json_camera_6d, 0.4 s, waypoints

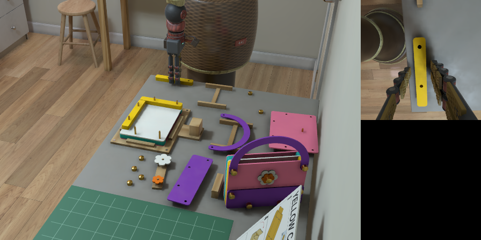R -15 -181 1911, 1 82 58, -29 56 -78, 42. Base. Camera 973, 0 -82 -57
{"arm": {"position": [-0.015, -0.181, 1.911], "rotation": [0.958, 0.158, -0.238, -0.285, 0.557, -0.780], "gripper": 0.042}, "base": [0.000, 0.000, 0.000]}

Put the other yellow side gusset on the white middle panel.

{"arm": {"position": [-0.016, -0.180, 1.912], "rotation": [0.958, 0.158, -0.237, -0.285, 0.558, -0.779], "gripper": 0.022}, "base": [0.000, 0.000, 0.000]}
